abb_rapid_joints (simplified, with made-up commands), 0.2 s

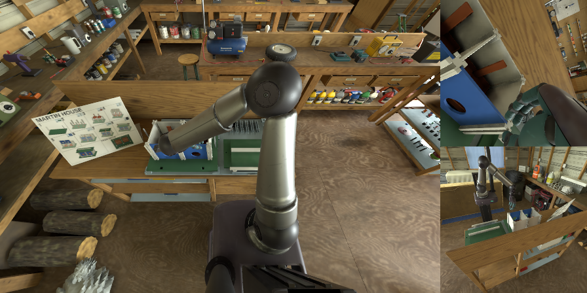R joints -16 35 47 111 -80 73 96, 424 255 218, 7 -41 -91, 100 3 6, 15, tips 15 32 124, 24 62 125, 6 62 125, -10 40 66, -21 39 60. Torso joints 795. Base. Head 0 56. Camera 19 159 808, 56 0 -83, 0 -100 0
MoveAbsJ [-16.1,34.8,47.4,110.9,-80.4,72.7,96.3], v10, fine, tool0;
g_MoveTo 15.0;
Set_thumb [15.0,31.9,124.1];
Set_index [23.8,62.0,125.1];
Set_middle [6.3,61.9,125.0];
Set_ring [-9.9,40.4,66.2];
Set_little [-21.4,38.9,60.0];
Set_torso [794.8];
Set_base [0.0,0.0,0.0];
Set_head [0.0,55.9];

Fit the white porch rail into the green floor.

MoveAbsJ [-16.2,34.9,47.2,110.8,-80.6,72.9,96.4], v300, fine, tool0;
Set_thumb [15.0,31.5,124.2];
Set_index [23.4,62.3,125.1];
Set_middle [6.3,61.8,125.0];
Set_ring [-9.9,40.4,66.0];
Set_little [-21.1,38.6,59.4];
Set_base [-41.8,-21.5,0.0];
